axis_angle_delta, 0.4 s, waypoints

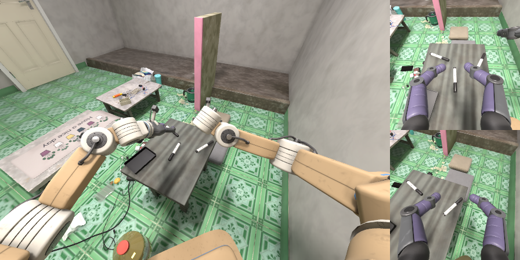R 591 -246 662, 67 -34 -66, -45 -89 0, 57, tips 0 -37 146, 0 37 146. L 615 -59 663, 61 -52 -61, -65 -76 0, 36, tips 0 26 146, 0 -26 146. Camera 148 -28 1088, 67 -24 -70, -33 -94 0

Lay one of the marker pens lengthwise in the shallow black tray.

right position: -0.1 -0.1 -10.1; rotation: 0.33 0.94 -0.08 0.1; gripper: 5.7; thumb: 0.0 -0.1 0.0; index: 0.0 0.0 0.0
left position: 0.0 0.0 -10.1; rotation: -0.67 0.71 0.23 0.3; gripper: 3.6; index: 0.0 0.0 0.0
